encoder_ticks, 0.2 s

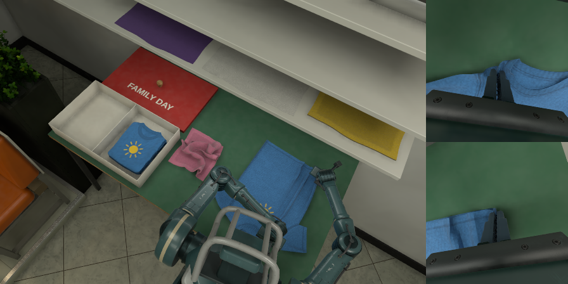R joints 83 22 -96 55 -108 56 -132, 697 -178 17, 47 0 -88, -11 -99 -6, 3. L joints 77 -1 -93 107 77 -91 102, 276 -87 14, 0 -1 -100, 10 99 -1, 4. Torso joints 318. Base. Camera -134 31 1420, 45 20 -87, 50 -87 5
2996,2296,951,2678,814,2690,547,3,2921,2040,989,3267,2919,1016,3210,4,318,0,0,2048

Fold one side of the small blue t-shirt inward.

2992,2287,953,2663,820,2690,539,0,2919,2041,987,3265,2918,1019,3209,3,318,0,0,2048
